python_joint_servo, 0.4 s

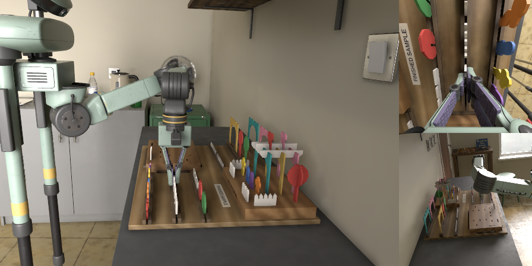R joints -24 108 79 118 69 91 -4, 550 -253 50, 0 0 -100, -100 1 0, 4. Torso joints 601. Base. Camera 501 -1075 386, 13 96 -25, 99 -13 3
arm.servo_j([-0.425, 1.891, 1.381, 2.053, 1.198, 1.583, -0.075])
arm.gripper.move(0.004)
torso.move(0.601)
base.move(0.000, 0.000, 0.000)

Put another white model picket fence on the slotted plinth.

arm.servo_j([-0.426, 1.896, 1.373, 2.049, 1.191, 1.589, -0.074])
arm.gripper.move(0.000)
